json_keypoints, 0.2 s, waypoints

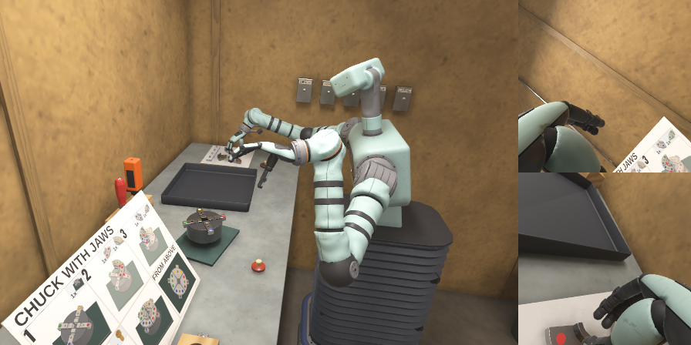R 637 -377 57, 0 0 -100, 81 59 0, 20, tips 12 23 105, 18 56 106, 3 56 105. L 439 441 341, 63 32 -71, -69 -17 -70, 81, tips 13 10 103, 18 -89 104, 3 -90 105. Base. Camera 317 1174 678, 11 -90 -41, -99 -15 6
{"right": {"points": [636.6, -376.7, 176.6, 620.5, -388.4, 56.6, 652.7, -364.9, 56.6], "thumb": [12.5, 23.1, 104.5], "index": [17.8, 55.8, 105.6], "middle": [3.4, 55.6, 105.3]}, "left": {"points": [362.8, 402.5, 426.1, 403.9, 431.8, 306.2, 473.6, 449.4, 376.6], "thumb": [12.8, 10.4, 103.3], "index": [17.8, -89.1, 104.2], "middle": [3.5, -89.6, 105.2]}, "base": [0.0, 0.0, 0.000]}

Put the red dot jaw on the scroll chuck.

{"right": {"points": [636.4, -377.8, 157.6, 620.3, -389.7, 37.6, 652.7, -366.1, 37.6], "thumb": [12.3, 23.1, 104.7], "index": [17.7, 55.3, 106.0], "middle": [3.5, 55.8, 105.4]}, "left": {"points": [362.7, 402.3, 426.3, 403.8, 431.6, 306.4, 473.5, 449.2, 376.7], "thumb": [12.7, 10.2, 103.3], "index": [17.8, -89.0, 104.3], "middle": [3.4, -89.4, 105.3]}, "base": [0.0, 0.2, 0.000]}
